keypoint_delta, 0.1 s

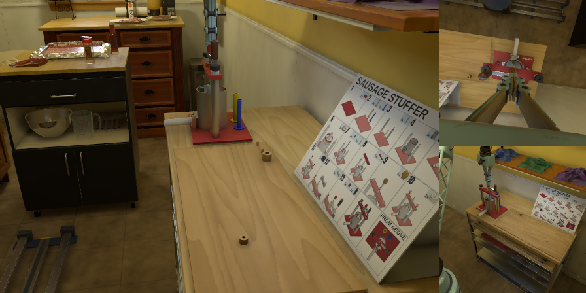R -30 202 1276, 0 100 0, -17 0 99, 0. Base. Camera 1378, 0 41 91, 100 1 0

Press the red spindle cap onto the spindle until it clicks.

R500514500500500500500500500 B500500500
